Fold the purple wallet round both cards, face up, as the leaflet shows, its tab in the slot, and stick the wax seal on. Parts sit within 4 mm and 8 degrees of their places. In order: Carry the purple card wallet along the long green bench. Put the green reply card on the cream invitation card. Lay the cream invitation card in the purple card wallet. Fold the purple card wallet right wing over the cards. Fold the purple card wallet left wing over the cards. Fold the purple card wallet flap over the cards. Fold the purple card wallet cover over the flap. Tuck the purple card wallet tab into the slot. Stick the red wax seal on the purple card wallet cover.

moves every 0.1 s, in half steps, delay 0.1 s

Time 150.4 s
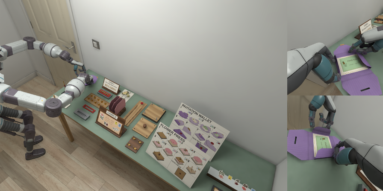C547 R374861623500600502519498598000t544596617i540637649m507550581e342791487 L343856659510592461413489451032t522478653i522406655m508446593e209796712

Ri499497501 L495494518514514507500
L494494520508512506500
Ri499497502 L495498513503508504500i500501500
Ri499497502
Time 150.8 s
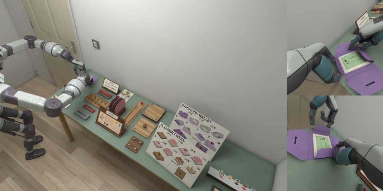C547 R374861623500600502519498598000t544596617i540636649m507550581e342791487 L342855662501596471410488459033t522478653i521405655m508446593e212793712

hold
hold
hold
hold
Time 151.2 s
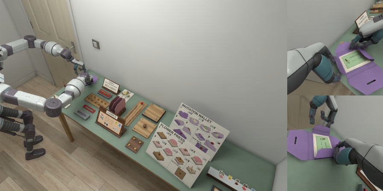C547 R374861623500600502519498598000t544596617i540636650m507550581e342791487 L342855662500596471409488460033t522478653i521406655m508446593e211792712

Ri499498501 L502502501
L502504501
hold
Ri499498500
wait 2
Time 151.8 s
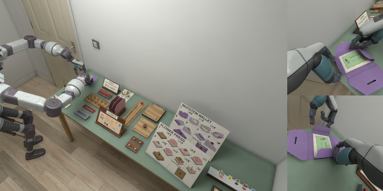C547 R374861623500600502519498598000t544596617i540636650m507550581e342791487 L342855662500596471409488460033t522478653i521406655m508446593e211793712

L507502508502504501500t500497500i501504500
L512502515503508499500t500493500i501507500
L511502517500512500500t500490500i501510500
Ri500498501 L506502514498514499500t500489500i501510500
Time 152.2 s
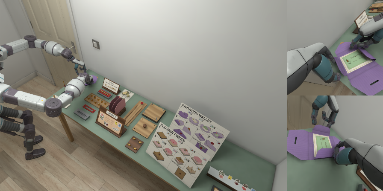C547 R374861623500600502519498598000t544596617i540636649m507550581e342791487 L343855664499596472408489464026t522474653i522410655m508446593e212792712

L506502510496514498500t500494499i501508499m500500499
L507504508495512497500t500502500i500501500m500499500e499494502
L507504504494508499500t500501500i500501500m500499500
L508502502496506500500m500500501
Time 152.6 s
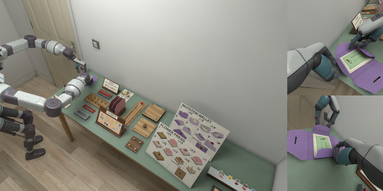C547 R374861623500600502519498598000t544596617i540636649m507550581e342791487 L344856666497595469404489473017t522468653i523418654m508445592e212792712

Ri499497501 L509506491t501485497i502514497m500500498
L512506481t500499500i500501500m500501500
L512506477500502500500t500501500
L514504478500504500500t499504502m500500501
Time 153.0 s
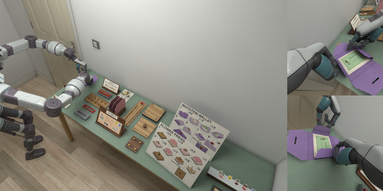C547 R374861623500600502519498598000t544596617i540636649m507550581e342791487 L346856664497595468404488475008t522462652i524424654m508446592e214792712

Ri499498502 L513508480502506501500i499497501
L512510481504508500500
R501510498 L511510483512510502500i500498501
L509508482519512503500i500498500
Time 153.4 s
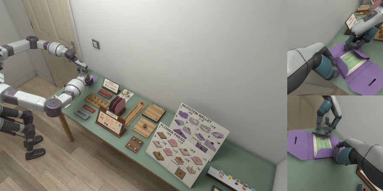C547 R374861623500600502519498598000t544596617i540636650m507550581e342791487 L349858659495595471403489480012t521465654i523420655m509446593e218793710

Ri500496501 L508506484524514506500
R500508500 L508504484527514505500
Ri500497501 L513496480523518503500
Ri500499500 L514492473520522501500e536480487
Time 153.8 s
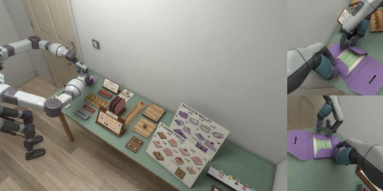C547 R374861623500600502519498598000t544596617i540636650m507550581e342791487 L350859656489599489401488489013t521465654i523418655m509446593e225791707

R501510498 L518492471516522499500i500501500e533482488
L516498470511522497500e526492489
L514504473505520498500
R500508500 L514502482501514498500
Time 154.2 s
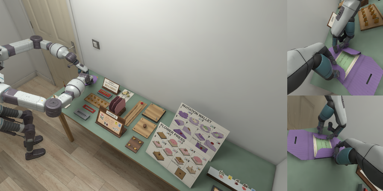C547 R374861623500600502519498598000t544596617i541637649m507550581e342791487 L353857650490599501401490504013t521465654i523419655m509446593e232789705

Ri499497501 L507506490498508499500
L501508498
L495506509500500500500
L494502515
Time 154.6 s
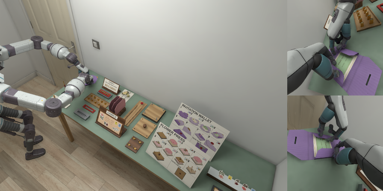C547 R374861623500600502519498598000t544596617i540637649m507550581e342791487 L354858649490599501401490510012t521465654i523419655m509446593e234789704

L493500517
L493502519
L493504519
L493506517
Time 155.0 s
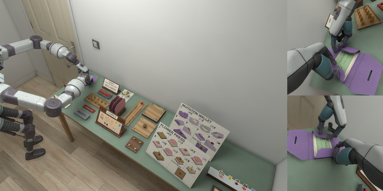C547 R374861623500600502519498598000t544596617i540637649m507550581e342791487 L353858652490599502401490510013t521465654i523418655m509446593e231789705

Ri499496501 L495508513
L497506510t500500499i499502500
L499504506
L502502501
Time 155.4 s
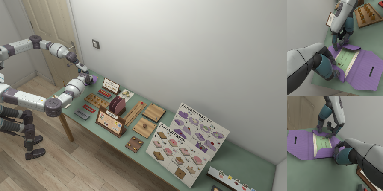C547 R374861623500600502519498598000t544596617i540636649m507550581e342791487 L352859655490599501401490509012t521465653i523419655m509446593e229789706

Ri499496502 L506498489
L510494481
L510490481
L509486487i500499500e513488498
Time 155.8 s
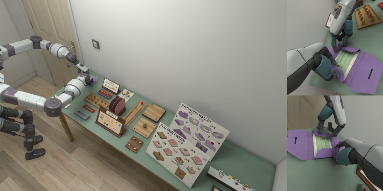C547 R374861623500600502519498598000t544596617i540636649m507550581e342791487 L353858652490599501401490509012t521465653i523420655m509446593e230789705

L504478493499496497500e506484501
L500470500499492497500
L494468511500484496500
L488470519500480496500
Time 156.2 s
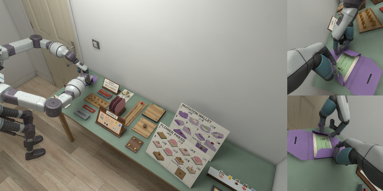C547 R374861623500600502519498598000t544596617i540636650m507550581e342791487 L353852651492600501400492505012t521465653i523419655m509446593e231787705

L485476524499478497500
L487484525500478500500
L491492518
L497498505500496500500
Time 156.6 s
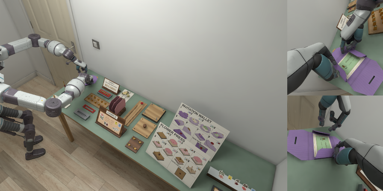C547 R374861623500600502519498598000t544596617i540636650m507550581e342791487 L350848656493600500401493489012t521465653i523419655m509446593e227785708

hold
L503502499
Ri500496502 Li500499500
Lt518495501i500491501m500501505
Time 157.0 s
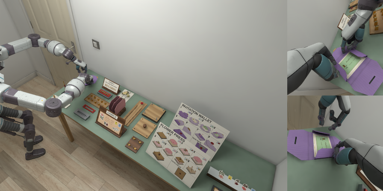C547 R374861623500600502519498598000t544596617i540636650m507550581e342791487 L350848656494600500401494488012t521465653i523419655m509446593e227785708

Lt548472491i499456497m498488537
Lt561449472i506427483m496436562
Lt545432453i509423469m495381537
Ri499497501 Lt505430445i513448469m500384498
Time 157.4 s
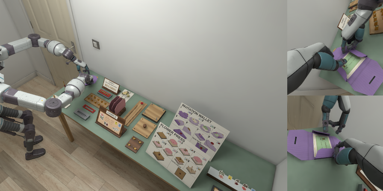C547 R374861623500600502520498598000t544596617i540636650m507550581e342791487 L350848656494600500401494488023t578430638i525362648m505412649e227785708

Lt489455463i510476480
Lt491481484i506495495
Lt496500502i503505505m501500501
Lt495510513i502517516m500559525
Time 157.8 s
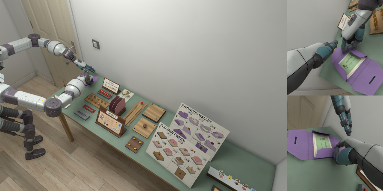C547 R374861623500600502519498598000t544596617i540636650m507550581e342791487 L350848656494600500401494489033t579375593i537327624m506317632e227785708

Ri499496501 Lt484518520i503523519m501618500
Lt470522519i502528518m501619449
Ri499496500 Lt468515512i501516509m501572429
Lt474505504i501508504
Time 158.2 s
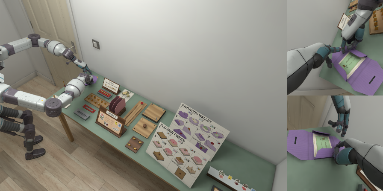C547 R374861623500600502519498598000t544596617i540636650m507550581e342791487 L350848656494600500401494489000t566398617i540355645m507445614e227785708

Lt482506499i501504502m500502485
Ri499494502 Li500506503m500500492
Lt498511498m500499494
L493502496499500502500t499505500
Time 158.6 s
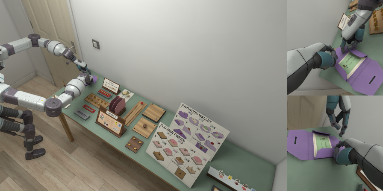C547 R374861623500600502519498598000t544596617i540636648m507550581e342791487 L350848656494600500401494489000t545401617i541362649m507451583e227785708

L484502492497502501500
L471504482495502502500i500501500
Ri499494503 L460506477492502503500e474500511
L452508471489504503500e468500513
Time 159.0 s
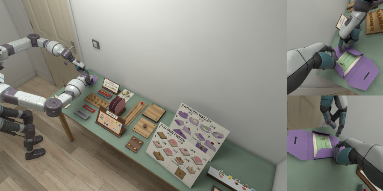C547 R374861623500600502519498598000t544596617i540636649m507550581e342791487 L345848653493600497401492490000t544404617i540364650m508450580e224786709

L449506469487504502500e464504513
R501510498i500496502 L448510470489504503500e461508514
L451512472490504502500e469510508
L461520475492502503500e474510507
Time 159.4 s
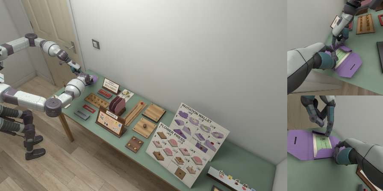C547 R374861623500600502519498598000t544596617i540636650m507550581e342791487 L334850646491599490401490494000t544404617i540364649m508450580e217787712

L472528481494502503500
L482536491
Ri499496502 L492538498497500501500
L496532498
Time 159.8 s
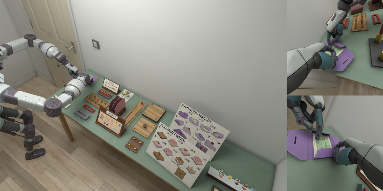C547 R374861623500600502520498598000t544596617i540636650m507550581e342791487 L328856642490599486401489495000t544404617i540364649m508450580e212790713

L498524499
R499508497i499498501 L502516501
Ri499497501 L502510501
hold
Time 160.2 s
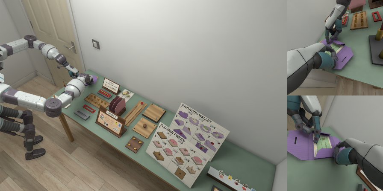C547 R374861623500600502520498598000t544596617i540636650m507550581e342791487 L328860642490598485401489495000t544404617i540364649m508450580e212792712

R500510500 L500502500
Ri500498500
R501508498
Ri500498500 L502502501501500498500
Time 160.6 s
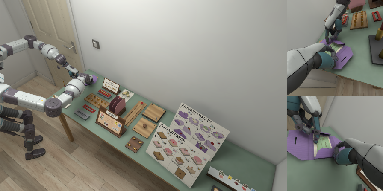C547 R374861623500600502520498598000t544596617i540636650m507550581e342791487 L328860642490598485401489495000t544404617i540364649m508450580e212793712

R500508500 L500508500506500489500
Ri499497501 L498512499510500481500
Ri499497501 L496514498513500475500
L496516498513500475500e475522500
